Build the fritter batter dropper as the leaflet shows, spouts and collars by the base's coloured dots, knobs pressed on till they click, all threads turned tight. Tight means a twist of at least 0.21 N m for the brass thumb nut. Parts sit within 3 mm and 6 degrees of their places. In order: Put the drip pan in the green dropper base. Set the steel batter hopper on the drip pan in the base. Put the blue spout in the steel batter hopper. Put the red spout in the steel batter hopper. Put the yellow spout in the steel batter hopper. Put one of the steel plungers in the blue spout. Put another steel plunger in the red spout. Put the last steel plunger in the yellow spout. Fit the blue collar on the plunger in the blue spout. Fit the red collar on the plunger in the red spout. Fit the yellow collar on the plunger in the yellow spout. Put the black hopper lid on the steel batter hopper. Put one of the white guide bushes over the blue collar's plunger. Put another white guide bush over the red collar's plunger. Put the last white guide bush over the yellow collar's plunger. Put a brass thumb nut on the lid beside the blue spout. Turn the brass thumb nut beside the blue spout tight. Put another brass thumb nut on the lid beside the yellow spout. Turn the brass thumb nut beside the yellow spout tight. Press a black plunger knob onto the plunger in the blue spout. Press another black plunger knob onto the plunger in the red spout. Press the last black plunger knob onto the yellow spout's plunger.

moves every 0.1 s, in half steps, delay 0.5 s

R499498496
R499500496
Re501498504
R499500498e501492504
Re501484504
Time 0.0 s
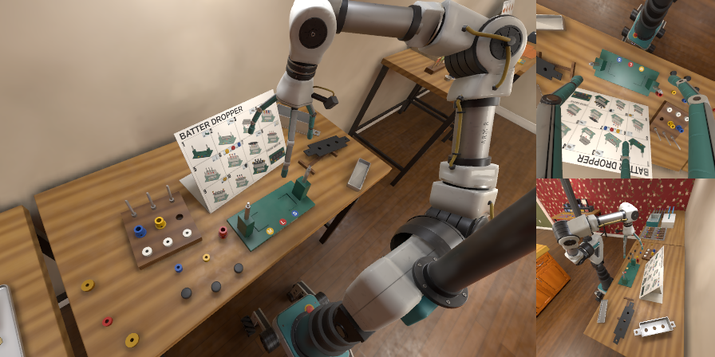C551 R527613365500600500415500448175t500404700i583548700m417548700e617542372

Re499480504
Re500474506
Re498472507
R499500496e498468507
Re498468507
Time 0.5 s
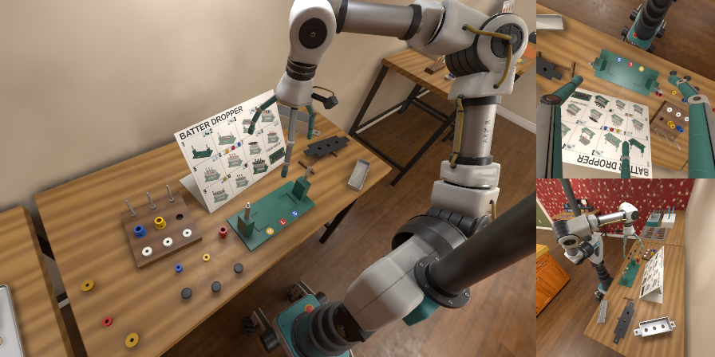C551 R527613365500600500415500448175t500404700i583548700m417548700e617541372

Re498466507
Re496466507
R499498496e496468507
Re496470507
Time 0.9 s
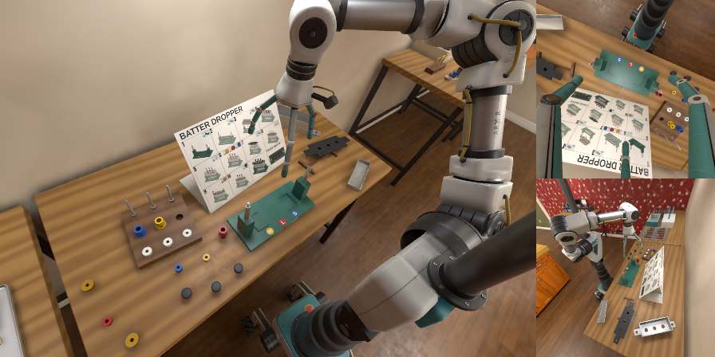C551 R527613365500600500415500448175t500404700i583548700m417548700e616536372

R499498496e498474507
Re498480507
R499496496e498484507
Re499490504
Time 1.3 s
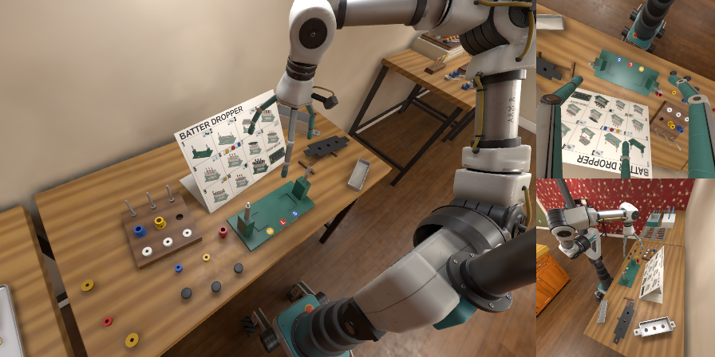C551 R527613365500600500415500448175t500404700i583548700m417548700e616529372

hold
hold
hold
hold
